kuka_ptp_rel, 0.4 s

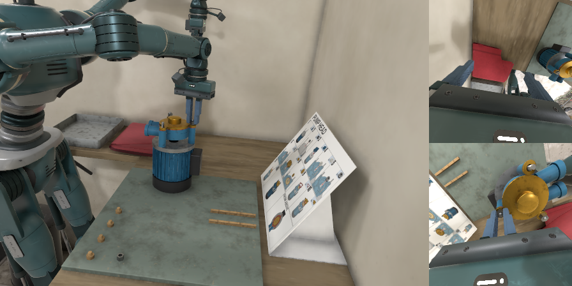R joints 102 4 -103 74 -75 83 -8, 484 38 241, 0 -1 -100, -97 24 0, 13. L joints -25 129 31 92 125 -88 20, 440 373 397, 0 0 -100, 0 -100 0, 110. Torso joints 469. Base. Camera 602 -899 553, -5 93 -38, 99 8 8

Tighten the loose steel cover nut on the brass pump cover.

R: PTP_REL {A1 1.78, A2 -0.45, A3 -2.65, A4 -0.07, A5 2.69, A6 -1.88, A7 46.19}
R: GRIP(7.4)
